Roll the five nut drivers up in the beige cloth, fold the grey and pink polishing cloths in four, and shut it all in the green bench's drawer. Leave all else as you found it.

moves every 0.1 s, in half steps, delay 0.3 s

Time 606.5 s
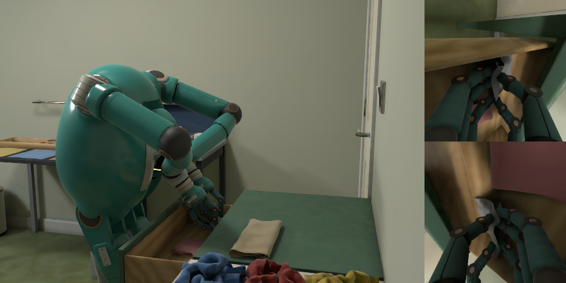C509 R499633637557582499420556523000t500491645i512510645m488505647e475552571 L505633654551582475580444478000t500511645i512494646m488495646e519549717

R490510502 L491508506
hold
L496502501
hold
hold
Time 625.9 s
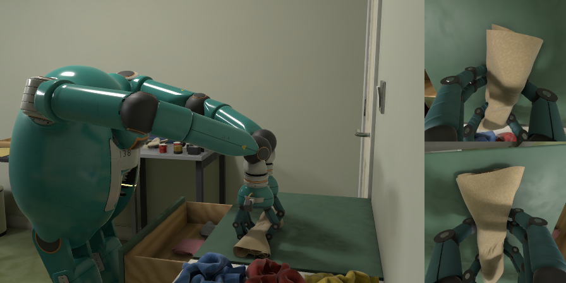C509 R527609540499600507404498528030t500469645i512519647m488514647e462524513 L534609562497600493596501472036t500532645i512479647m488478646e491533624

R500484500t500507498m500496498 L500484500t500491498i500509498m500509498
R501484502t500506499i500496499m500496499 L500484500t500493499i500507499m500507499
R501484502i500497499m500496499 L498484501t500494499i500506499m500506499
R500484500t500505499i500496499m500495499 L498486501t500494499
R500488500t500506499i500495499m500494499 L500488500t500493499i500506499m500506499
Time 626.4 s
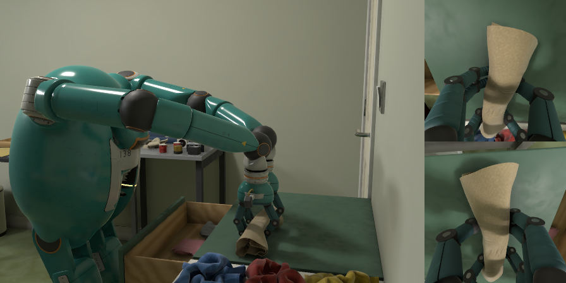C509 R527606540499600507404497528018t500476644i512512645m488511645e461522512 L534606562497600493596501473018t500523643i512488645m488487645e493530625

R500490500t500507498i500495499m500494498 L500490500m500507498
Rt500507498i500495499m500494498 Lt500493498i500506498
Rt500507498m500494498 Lt500492498i500507498m500508498
Ri500496499m500494498
Rt500506499m500495499
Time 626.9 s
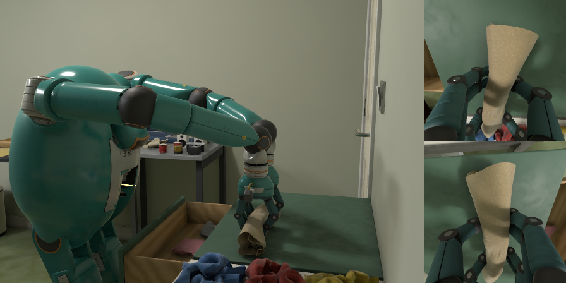C509 R527602540499600507404498528012t500479644i512508644m488508645e461520511 L534602562497600493596501473017t500522645i512489646m488488646e494528626

Ri500497499m500496499 Lt500491497i500508497
Rt500505499i500497499m500496499 Lm500508497
Ri500496499m500496499
Rt500505498
Rm500495499
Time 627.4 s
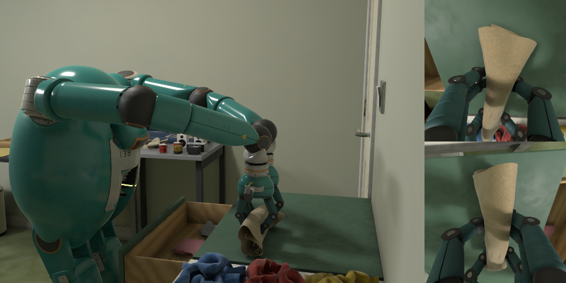C509 R527602540499600507404497528004t500483643i512505644m488504644e461520511 L534602562497600493596501473017t500522645i512489646m488488646e494528626

Rt500506498i500496499
hold
hold
Ri500496499m500495498
L500502500
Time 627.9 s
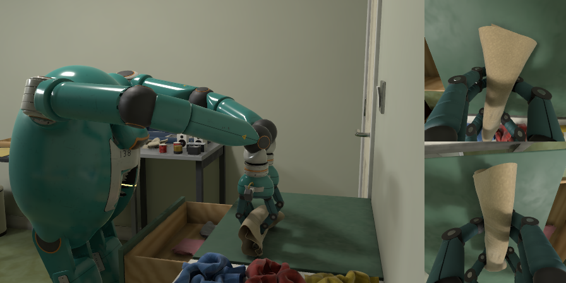C509 R527603540499600507404497528002t500484643i512504644m488503645e461520511 L534602562497600493596501473017t500522645i512489646m488488646e494528626

hold
Rt500506498
hold
hold
hold
